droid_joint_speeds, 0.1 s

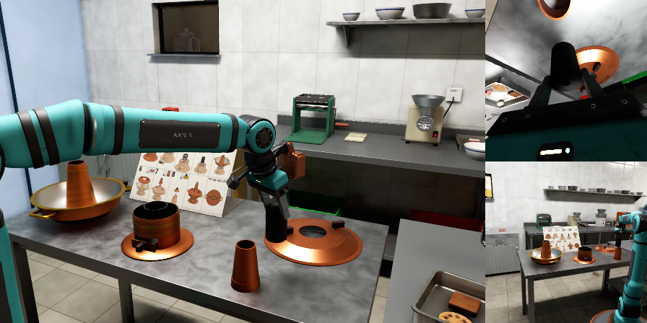R joints 7 -5 104 0 61 -1, 678 -72 189, 35 -4 -93, 9 100 -1, 56. Camera 14 -687 591, 64 72 -29, 75 -66 0

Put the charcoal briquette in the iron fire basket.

[-0.36, -0.13, 0.04, 0.07, 0.10, -0.13, 0.58]
